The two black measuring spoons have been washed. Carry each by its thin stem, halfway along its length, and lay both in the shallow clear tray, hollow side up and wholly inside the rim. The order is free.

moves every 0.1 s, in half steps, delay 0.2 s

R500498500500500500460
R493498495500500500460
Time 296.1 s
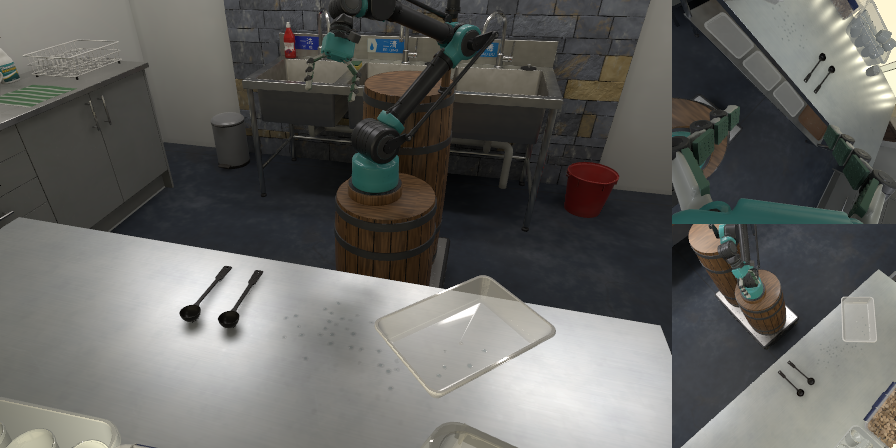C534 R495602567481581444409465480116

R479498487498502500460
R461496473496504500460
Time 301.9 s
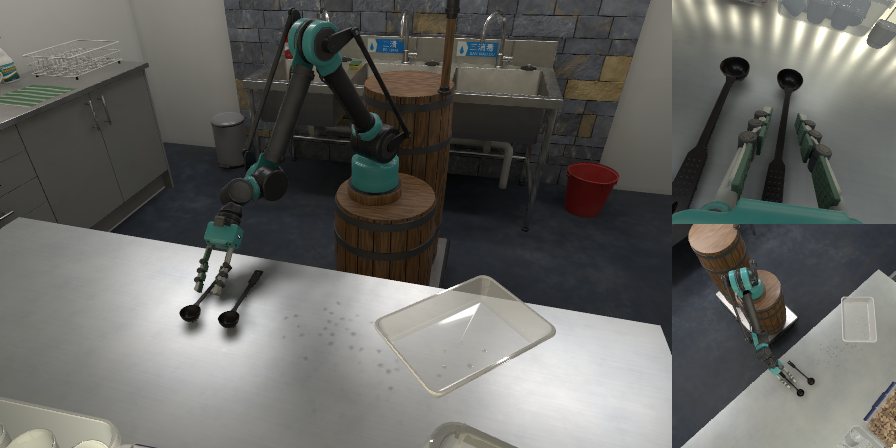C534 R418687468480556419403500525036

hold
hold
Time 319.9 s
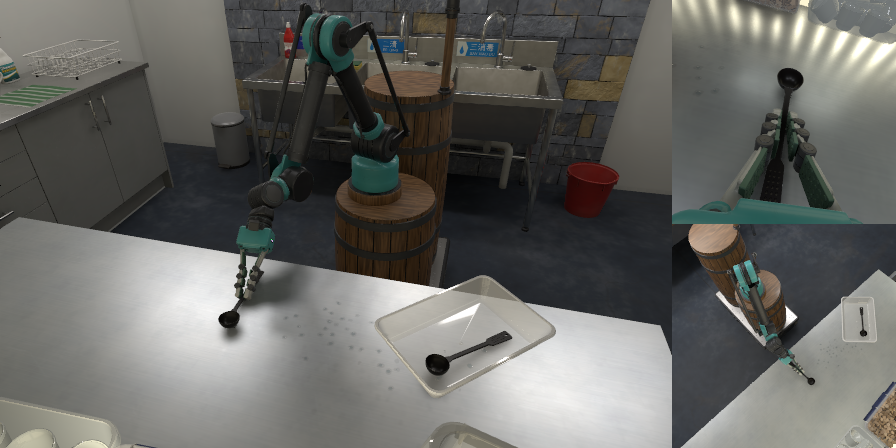C534 R441687462483556419402500520009

R502496500500500500497
R502496500500500500497
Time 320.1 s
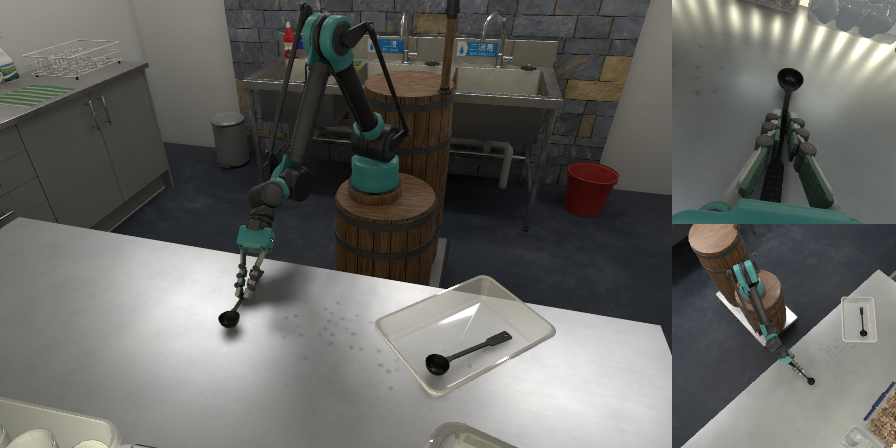C534 R441687462483556419402500520009

R502498502500500500497
R502498502500500500497
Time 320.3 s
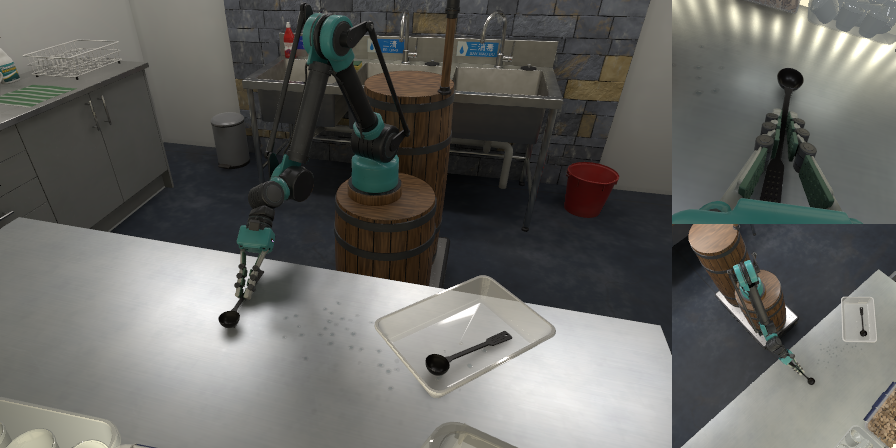C534 R441687462483556419402500520009

R500496502500500500497
R500496502500500500497
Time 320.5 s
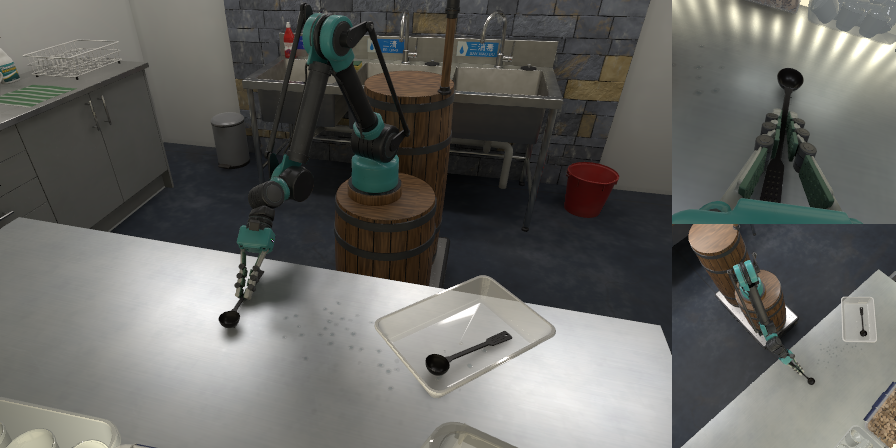C534 R441687462483556419402500520009

R502498502500500500497
R502498502500500500497
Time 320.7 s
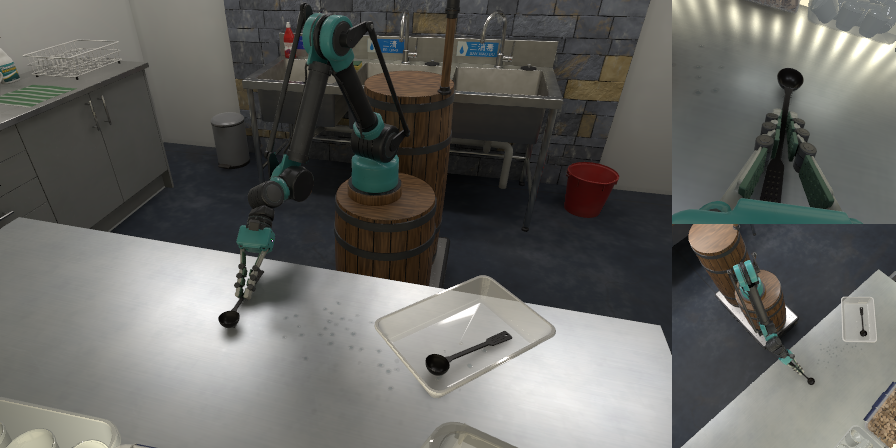C534 R441687462483557419402500520009

hold
R502496500500500500497
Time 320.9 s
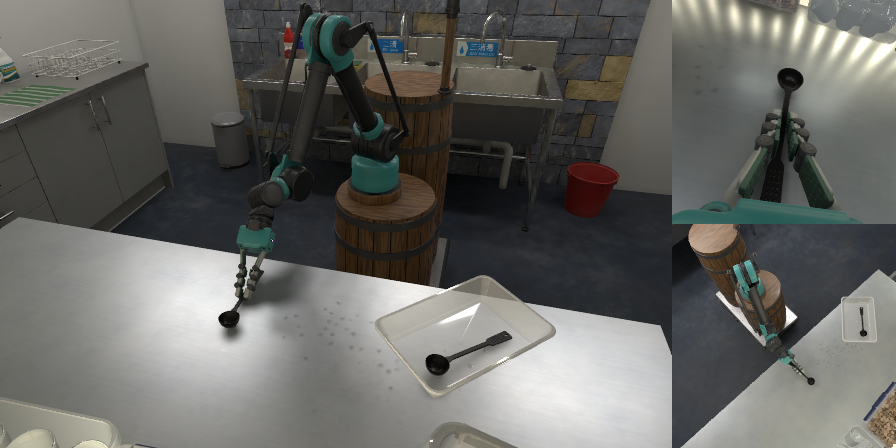C534 R441687463483556419402500520009

R502494500500500500497
R502480500500500500497
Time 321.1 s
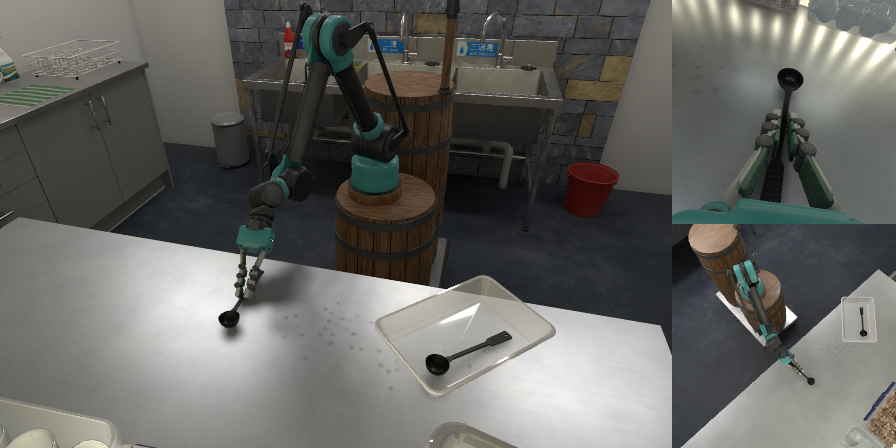C534 R441687463483556419402500520009

R504464500500500500497
R510444499496498502497
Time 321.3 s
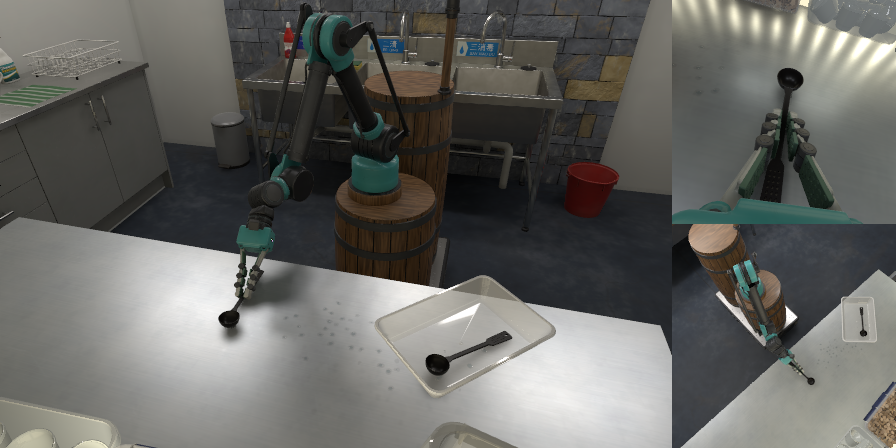C534 R441687462483556419402500520009

R516428498490498503497
R523426495479498506497
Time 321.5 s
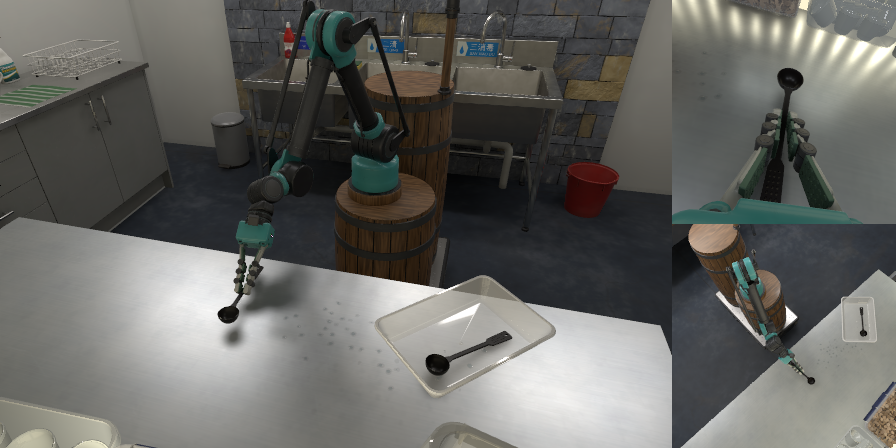C534 R441684462483557419402500520009

R531432490469498506497
R536442488463500506497
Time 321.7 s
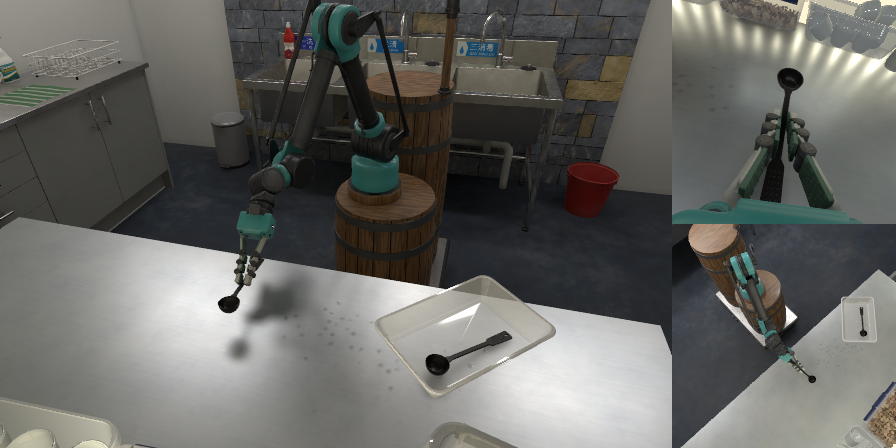C534 R443674462484552416402500519009

R540446489463502508497
R546450487463502508497
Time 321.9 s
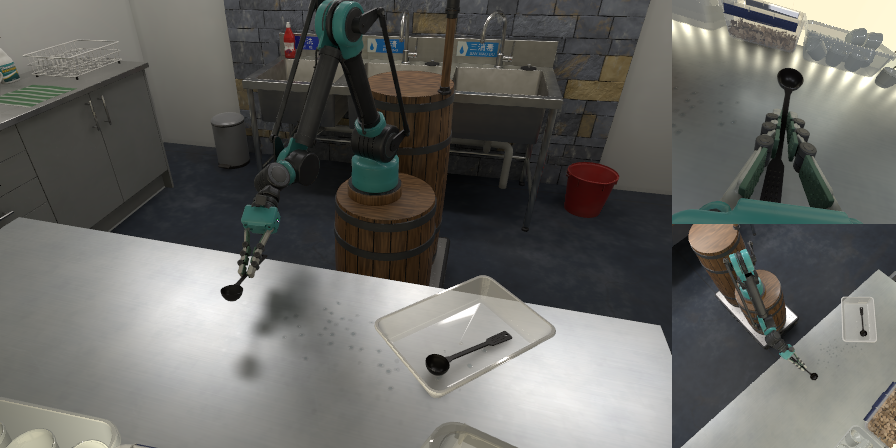C534 R447667461483541410402500519009

R554452486463504508497
R567454482465510508497
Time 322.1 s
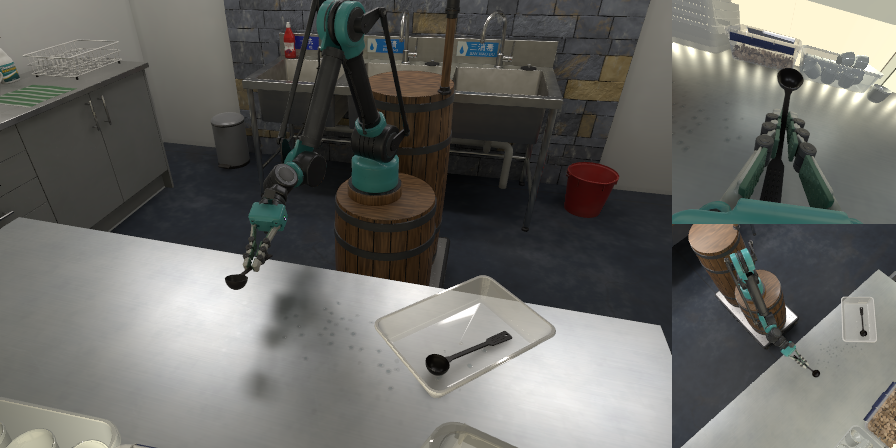C534 R451662459481528406402500520009

R577458481469512508500
R558474487481510506497
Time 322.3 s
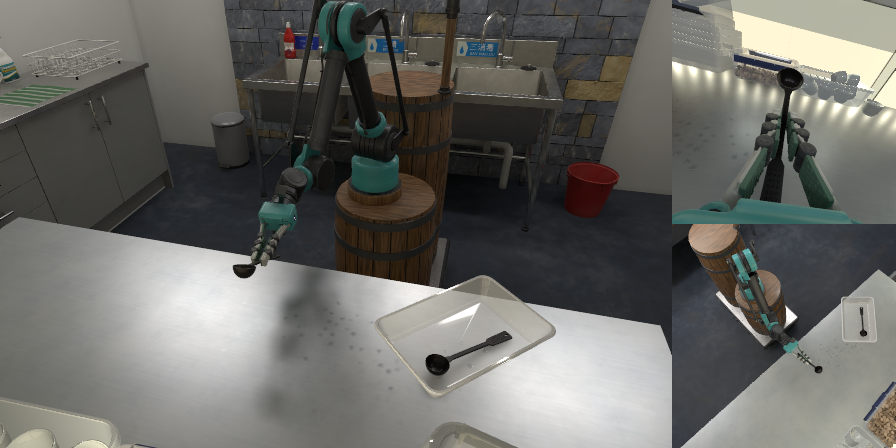C534 R457657457478515404402500522009

R531490494492506501497
R521494496496502500497
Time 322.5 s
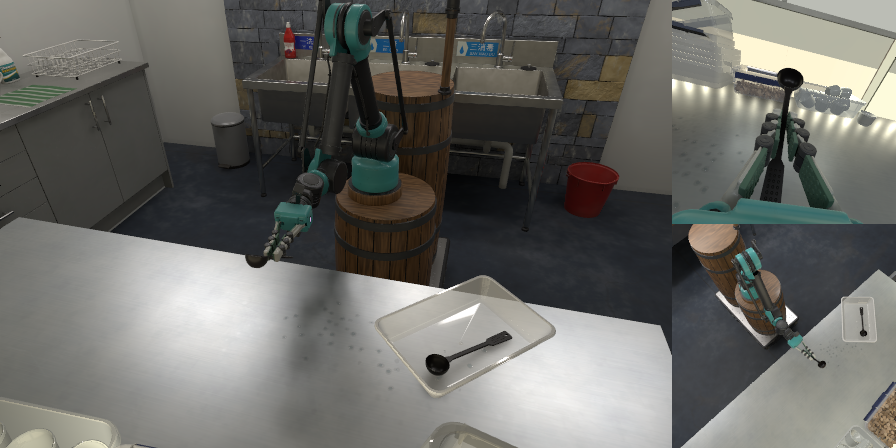C534 R465653455473505404404499527009

R521492496498502500497
R521492496500502502497
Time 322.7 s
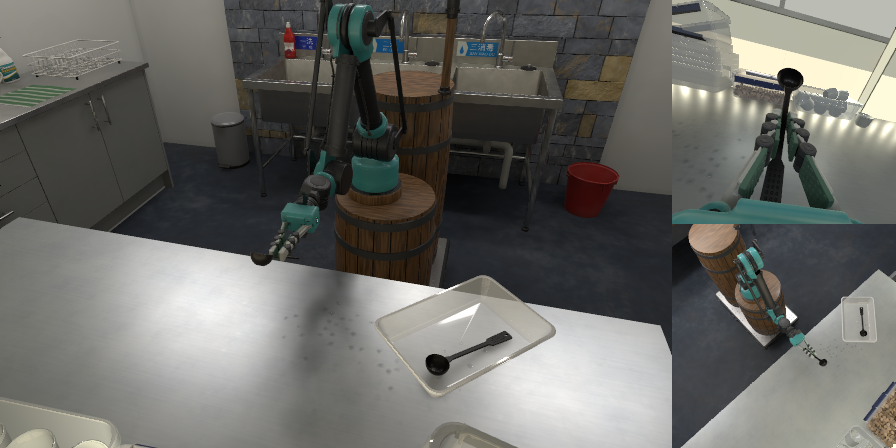C534 R467653455471503404404500529009

R519494496500502502500
R519494494498504500497
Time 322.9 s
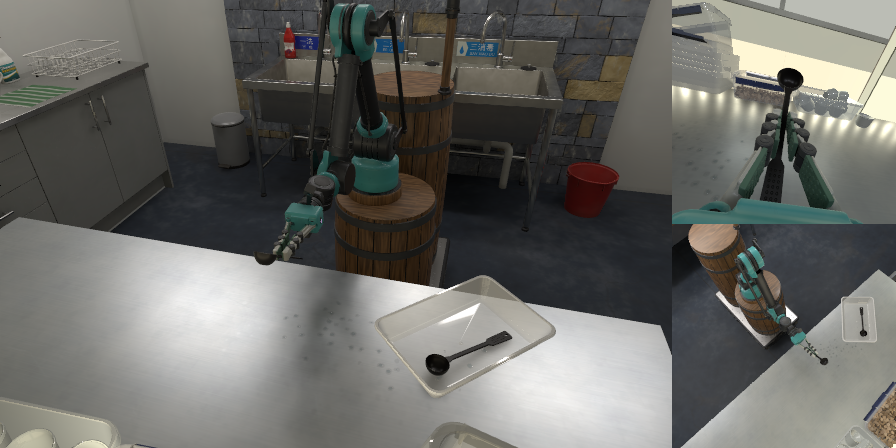C534 R469652454471502404404500529009

R519492494498504500497
R521488496498502502500
